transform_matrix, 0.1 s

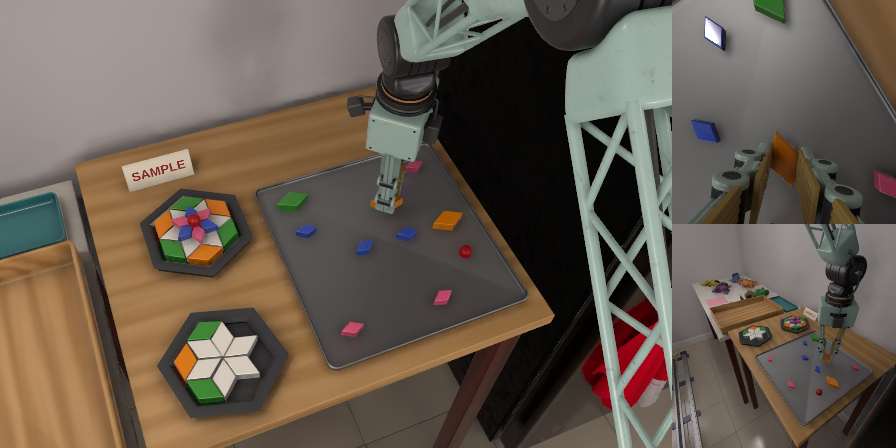R 850 -95 63, 1 0 -100, 76 -65 1, 26. Camera 184 319 1026, 53 -25 -81, -38 -92 4
matrix: 0.655 0.756 0.010 0.850 0.756 -0.655 -0.001 -0.095 0.006 0.008 -1.000 0.063; gripper: 0.026

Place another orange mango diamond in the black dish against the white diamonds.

matrix: 0.607 0.794 0.002 0.825 0.794 -0.607 0.002 -0.058 0.002 0.000 -1.000 0.075; gripper: 0.025
